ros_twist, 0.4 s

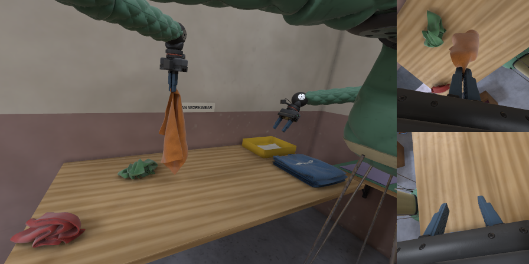R 650 -235 290, 0 57 -82, 100 0 0, 56. L 688 408 488, 5 1 -100, -82 -57 -5, 5. Base. Camera -72 625 531, 87 -40 -28, -40 -91 7

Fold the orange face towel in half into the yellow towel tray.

right_twist: {linear: {x: 0.038, y: 0.039, z: 0.010}, angular: {x: 0.16, y: -0.01, z: 0.00}}
right_gripper: {position: 0.057}
left_twist: {linear: {x: 0.000, y: -0.190, z: 0.001}, angular: {x: 0.04, y: -0.03, z: -0.55}}
left_gripper: {position: 0.003}
cmd_vel: {linear: {x: 0.000, y: 0.000}, angular: {z: 0.000}}
